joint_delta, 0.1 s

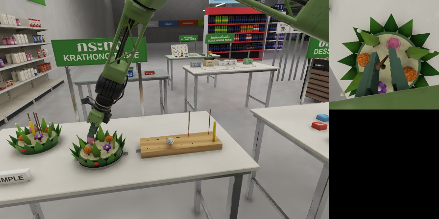R joints -12 58 90 59 11 -77, 1031 243 101, 39 25 -88, 55 -84 0, 19. Torso joints 815. Base. Camera 327 597 490, 60 -71 -36, -77 -63 -3

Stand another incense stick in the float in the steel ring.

R500500500497500503501 B500500500
